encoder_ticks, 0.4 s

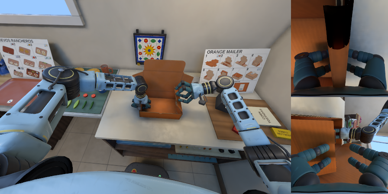R joints 33 34 -24 85 104 -84 -72, 495 -107 149, -6 90 -42, -3 42 91, 40, tips 18 -28 113, 19 28 112, -19 28 113, -19 -28 113. L joints 84 23 -111 84 87 -66 -25, 486 88 -5, 1 -1 -100, -5 100 -1, 6, tips 19 12 107, 19 -11 107, -19 -10 107, -19 12 107. Torso joints 736. Base. Head 8 52. Camera 123 9 580, 61 9 -79, 14 -99 0
2418,2431,1771,3014,3233,1096,1230,40,18,-28,113,19,28,112,-19,28,113,-19,-28,113,3007,2314,782,2999,3037,1302,1761,6,19,12,107,19,-11,107,-19,-10,107,-19,12,107,736,0,0,2048,2139,2639

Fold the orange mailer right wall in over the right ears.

2409,2425,1769,2981,3230,1094,1192,40,18,-29,113,19,28,113,-19,28,113,-19,-28,113,2991,2304,776,2978,3034,1311,1752,4,19,11,107,19,-9,106,-19,-9,106,-19,9,106,735,0,0,2048,2138,2640
